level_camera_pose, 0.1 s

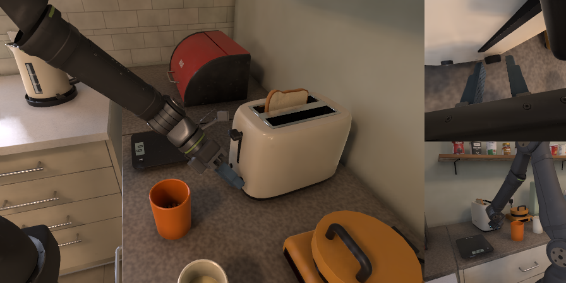R 57 429 422, 71 66 -25, 30 -60 -74, 33. Camera 471, 0 59 80, 100 -1 0
R514607355571566475530440426033

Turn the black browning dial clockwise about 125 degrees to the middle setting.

R514608356574557465526428436033
